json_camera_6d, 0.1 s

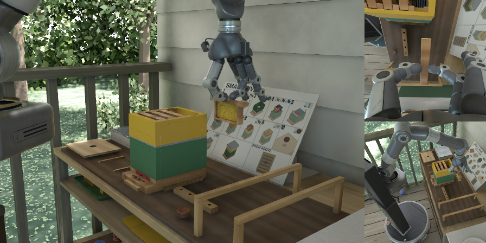R 124 -59 1006, 2 97 24, 80 -16 58, 12, tips 0 -20 158, 30 95 176, 0 16 160, -30 103 173. Base. Camera 445, 0 -97 -23
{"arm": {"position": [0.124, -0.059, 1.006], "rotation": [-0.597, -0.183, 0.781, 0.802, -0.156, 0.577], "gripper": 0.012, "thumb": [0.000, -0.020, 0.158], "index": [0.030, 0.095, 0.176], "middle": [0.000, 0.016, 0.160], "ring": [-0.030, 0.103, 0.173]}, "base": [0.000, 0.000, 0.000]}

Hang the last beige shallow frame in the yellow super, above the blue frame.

{"arm": {"position": [0.090, -0.081, 1.040], "rotation": [-0.596, -0.193, 0.779, 0.803, -0.142, 0.579], "gripper": 0.000, "thumb": [0.000, -0.012, 0.154], "index": [0.030, 0.095, 0.176], "middle": [0.000, 0.004, 0.154], "ring": [-0.030, 0.108, 0.170]}, "base": [0.000, 0.000, 0.000]}
